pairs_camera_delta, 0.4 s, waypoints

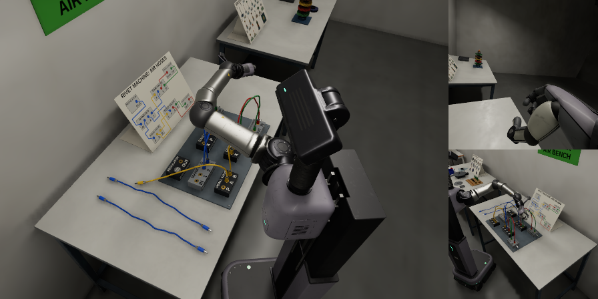R 96 -353 1411, -2 4 100, 95 -32 3, 15, tips 15 20 90, 14 59 91, 5 37 62, -9 34 55. Base. Camera 1118, 4 -65 -76

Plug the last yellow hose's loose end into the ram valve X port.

position x=-21 y=+7 z=-16 rotation rx=-9.2 ry=-4.4 rz=-9.9 grip=+1 thumb thumb_x=+1 thumb_y=+0 thumb_z=+0 index index_x=+0 index_y=+0 index_z=+0 middle middle_x=+0 middle_y=+0 middle_z=+0 ring ring_x=+0 ring_y=+0 ring_z=+0 | base forward=+0 left=+0 turn_left=+0.0
